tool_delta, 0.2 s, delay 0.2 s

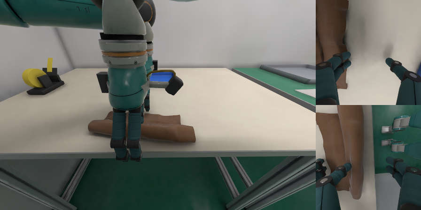R -47 183 156, -1 100 -2, -2 -2 -100, 81, tips 0 -49 146, 12 48 147, -12 49 147. L -45 197 329, -2 100 5, 2 -5 100, 82, tips 0 50 146, 12 -49 147, -12 -49 147. Base. Head 0 34. Camera 224, 0 56 83, 100 0 0

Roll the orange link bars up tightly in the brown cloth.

R509490477500501519476t500508500i500482500m500482500 L509500482499499518477t500492500i500518500m500517500 B500500500
